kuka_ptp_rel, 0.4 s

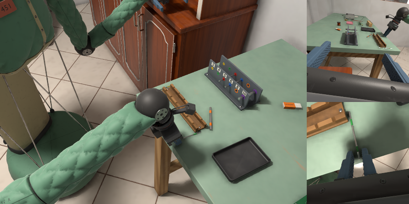R joints 47 38 -51 111 -124 85 12, 764 -117 817, 28 27 -92, 69 -72 0, 18. L joints -3 14 42 129 93 -81 129, 552 455 952, 72 -69 -7, -69 -71 -12, 110. Torso joints 614. Camera 878 -601 1526, -25 63 -74, 93 37 0

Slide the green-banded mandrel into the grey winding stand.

R: PTP_REL {A1 -0.11, A2 0.00, A3 -0.07, A4 -0.07, A5 -0.10, A6 -0.15, A7 -0.04}
